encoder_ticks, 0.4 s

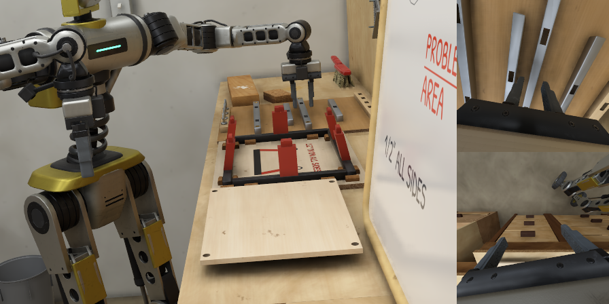R joints 99 73 -88 121 98 -98 -2, 359 -301 158, 0 0 -100, -77 64 1, 110. L joints 119 113 -116 95 79 -92 -68, 238 598 48, 0 0 -100, 80 60 0, 36. Torso joints 474. Base. Camera 1305 -1032 492, -62 73 -28, 78 62 -10
3171,2877,1051,3419,3163,933,2027,110,3403,3336,726,3133,2947,1002,1269,36,474,0,0,2048

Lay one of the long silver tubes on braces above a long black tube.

3171,2878,1051,3419,3163,934,2027,110,3391,3334,685,3124,2947,1055,1270,36,474,0,0,2048
